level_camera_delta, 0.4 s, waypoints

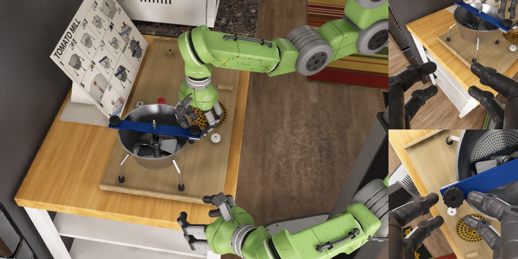R 13 827 732, 1 100 0, -86 1 50, 38, tips 18 -26 146, 18 27 146, -18 22 145, -18 -22 145. L 13 781 438, -51 58 64, 78 0 62, 44, tips 18 30 146, 18 -30 146, -18 -30 146, -18 30 146. Base. Camera 1003, 0 76 65, 100 0 0

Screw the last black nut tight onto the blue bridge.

R484500501500395500499t501500500i500499500m500503501r500496501 L499500500500500500501t500501500i500500501m500500501r500500501 B500500500
